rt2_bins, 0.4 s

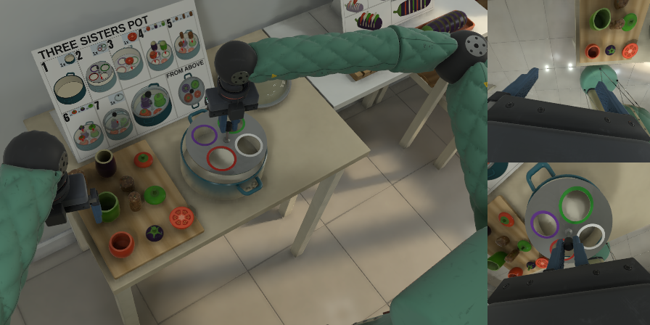R 658 186 973, 0 0 -100, 2 -100 0, 17. L 446 565 1057, 0 0 -100, 0 -100 0, 110. Base. Camera -20 449 1917, 50 -24 -83, -28 -95 10

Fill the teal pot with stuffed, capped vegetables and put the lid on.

0 129 129 97 128 128 128 254 128 128 128 128 128 128 0 128 128 128
